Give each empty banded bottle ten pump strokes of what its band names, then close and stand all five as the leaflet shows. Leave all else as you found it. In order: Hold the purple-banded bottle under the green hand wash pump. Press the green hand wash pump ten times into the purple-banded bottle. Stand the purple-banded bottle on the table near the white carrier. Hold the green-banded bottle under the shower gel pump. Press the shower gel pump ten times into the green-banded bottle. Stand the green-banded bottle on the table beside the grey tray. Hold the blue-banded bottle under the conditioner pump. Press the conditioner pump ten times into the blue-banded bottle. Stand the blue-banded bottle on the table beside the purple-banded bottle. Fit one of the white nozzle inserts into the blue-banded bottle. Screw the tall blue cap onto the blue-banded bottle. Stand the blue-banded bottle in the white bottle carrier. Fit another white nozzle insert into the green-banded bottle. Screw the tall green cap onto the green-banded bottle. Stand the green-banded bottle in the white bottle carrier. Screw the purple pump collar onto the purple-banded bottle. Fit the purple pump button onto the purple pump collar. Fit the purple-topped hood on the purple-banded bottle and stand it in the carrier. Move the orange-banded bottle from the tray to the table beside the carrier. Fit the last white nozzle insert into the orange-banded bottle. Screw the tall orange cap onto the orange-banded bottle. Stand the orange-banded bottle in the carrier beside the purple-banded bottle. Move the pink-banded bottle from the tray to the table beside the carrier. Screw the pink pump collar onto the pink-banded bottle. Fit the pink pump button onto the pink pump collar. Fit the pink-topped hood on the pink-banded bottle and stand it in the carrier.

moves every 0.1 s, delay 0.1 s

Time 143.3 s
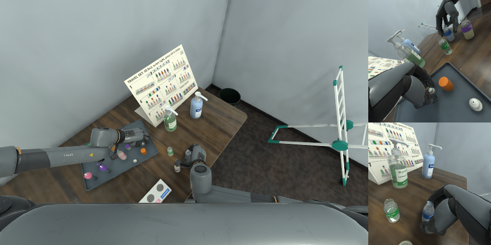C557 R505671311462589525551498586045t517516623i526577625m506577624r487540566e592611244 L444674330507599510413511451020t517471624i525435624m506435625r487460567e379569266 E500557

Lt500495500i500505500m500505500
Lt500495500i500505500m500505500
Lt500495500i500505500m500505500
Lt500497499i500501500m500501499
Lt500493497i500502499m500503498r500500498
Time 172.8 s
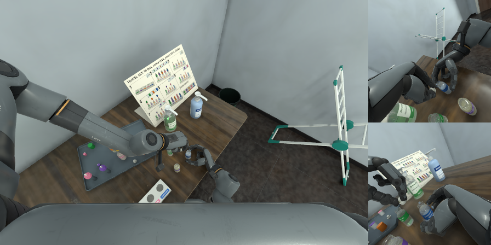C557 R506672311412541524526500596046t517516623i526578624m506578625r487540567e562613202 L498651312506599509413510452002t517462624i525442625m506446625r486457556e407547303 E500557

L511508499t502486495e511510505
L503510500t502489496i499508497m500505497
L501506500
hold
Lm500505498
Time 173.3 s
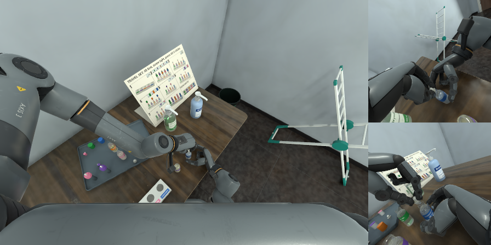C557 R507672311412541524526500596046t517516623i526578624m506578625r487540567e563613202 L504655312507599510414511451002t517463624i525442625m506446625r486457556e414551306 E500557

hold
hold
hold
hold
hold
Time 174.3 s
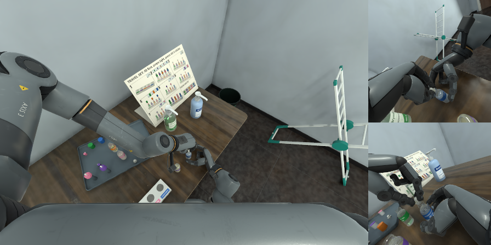C557 R507672311412541524526500596046t517516623i526578624m506578625r487540567e563613202 L504656312504600509413508451002t517463624i525442625m506446625r486457556e416550307 E500557

L500504500
hold
Lt502487496i499509497
Lt502488497i499508497
Lt502487496i499509497
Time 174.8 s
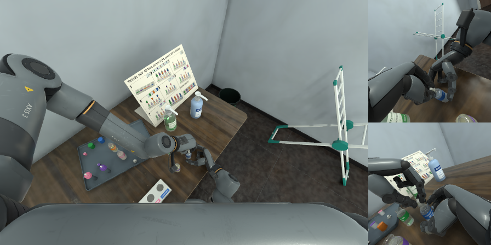C557 R507672311412541524526500596046t517516623i526578624m506578625r487540567e563613202 L505658312503600509413507451002t517463624i524442625m506446625r486457556e417552308 E500557

L500503500t503485495m500506497
L500506499t503484494i499510496
L499509499
L499512500
L499513499t502482494i499508498m500507497
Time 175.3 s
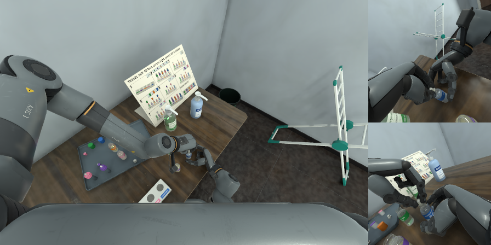C557 R507672311412541524526500596046t517516623i526578624m506578625r487540567e563614202 L505658313504599510413508451002t517463624i524442624m506447624r486457556e417552308 E500557

hold
L498509499
L498505500
L499501500
L499497500
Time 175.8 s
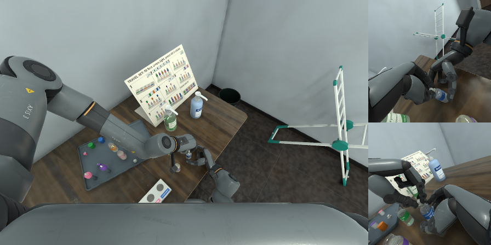C557 R507672311412541524526500596046t517516623i526578624m506578625r487540567e563614202 L505658313504599510413508451002t516463624i524442625m506447624r486457556e416552308 E500557

L499496500e501493501
Lt502484494i499510496
hold
Lt502487496i499509497m500506497
Lt501489496i499508497
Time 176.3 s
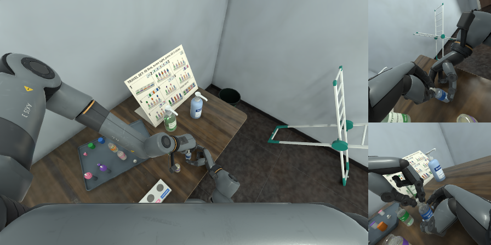C557 R507672311412541524526500596046t517516623i526578624m506578625r487540567e563614202 L505658312503600509413507451002t516462624i525441625m506446625r486457556e417551308 E500557

hold
hold
hold
hold
hold
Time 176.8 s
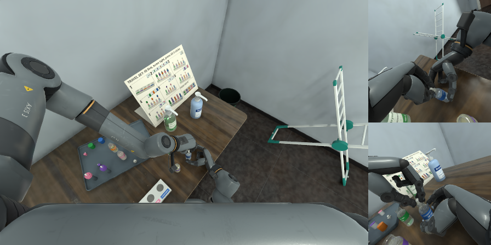C557 R507672311412541524526500596046t517516623i526578624m506578625r487540567e563614202 L505657312503600509413507451002t516463624i525441625m506447625r486457556e417551308 E500557

hold
hold
hold
hold
hold
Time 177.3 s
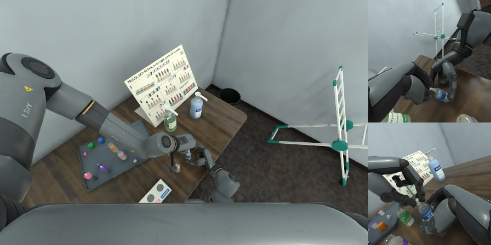C557 R507672311412541524526500596046t517516623i526578624m506578625r487540567e563614202 L505657312503600509413507451002t516463624i525441625m506447625r486457556e417551308 E500557

hold
hold
hold
R500500499t500504500i500497500m500496500 L500502500
R500500498i500499500m500498499 L500503500t501491497i500505498m500505497
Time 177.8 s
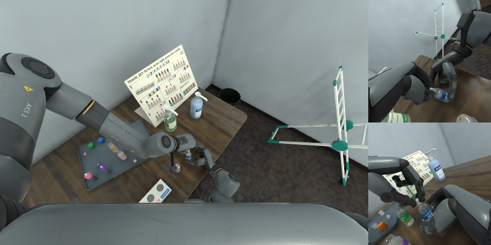C557 R507672311412541524526500596046t517516623i526578624m506578625r487540567e563614202 L505658312503600509413507451002t516463624i525442625m506447625r486457556e417551308 E500557

Rt500510499i500496500m500495499r500500498 L500502499t500497499i500502499m500502499
R500500499t500503500i500496500m500496500r500500501 Lt500501500i500499500m500499500
Rt500503501m500496501r500500501 Lt500501500i500499500m500498500
Rt500501501i500496500m500496501r500500501 Lt500502500i500498500m500497500
Rt500503500i500496500m500495500 Lt500502500i500498500m500497500
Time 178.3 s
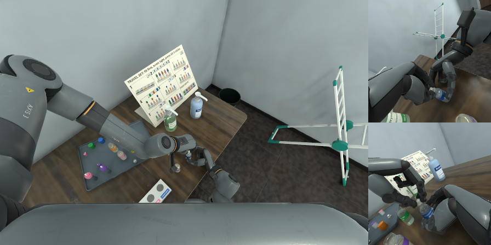C557 R507672310412541524526500596034t517522623i526573624m506572624r487540567e562613201 L505658312503600509413507451005t516464624i525440625m506446625r486457556e417552308 E500557

Rt500504500i500496500m500494500 Lt500506500i500495500m500492500r500501502
Rt500504500i500496500m500495500 Lt500510500i501492500m500489500r500502506
Rt500499500i500496500m500498500 Lt500507500i501495500r500503506
Rt500502499i500500501m500498499 Li500498500r500502506
Rt501511498i500497499m500495498r500500498 Lr500501505
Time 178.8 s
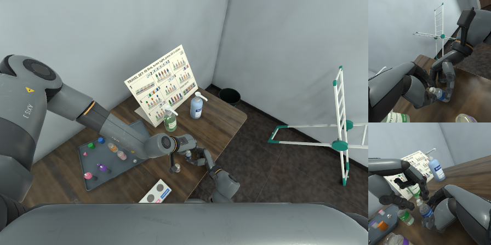C557 R507672310412541524526500596027t517524624i525568625m506567625r487540567e562613201 L505658312503600509413507451023t516473624i525432625m506434625r487459561e417552307 E500557

Rt502519495i500494498m500492497r500500497 Lt501500500
Rt502521494i499491497m500490496 L500499500t501502500i500499500m500498500r500500502
Rt501512497i500496499m500496498r500500499 L500492500t500505500i500496500m500495500
Rt500496500i501507500m500507500r500500501 L500484501t500505500r500500501
Rt500486500i501513500m500515500r500500502 L499481501500501500500i500497500
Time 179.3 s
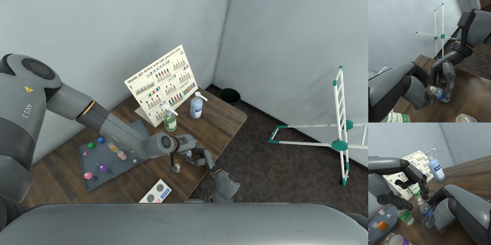C557 R507673310412541524526500596024t517527623i525568624m506566625r487540564e562613201 L505657312503600509413507451028t517475624i526431625m506431625r487460566e416551307 E500557

Rt500483500i501513500m500515500r500500502 L495482503
Rt500488500 L484490509499502500500e487486493
Ri500503500m500503500r500500501 L471500516499503500500
L458505523499504501500
L448506528499505501500
